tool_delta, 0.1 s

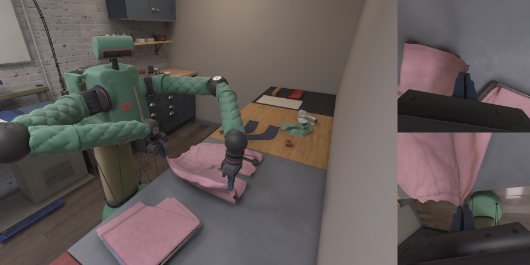R -188 613 952, 20 93 32, -48 38 -79, 3. L 133 594 679, -4 100 -7, -47 -8 -88, 3. Base. Camera 709, 0 45 89, 100 0 0

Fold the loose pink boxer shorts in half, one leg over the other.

R499475493491500500497 L501472471497499501497 B500500500
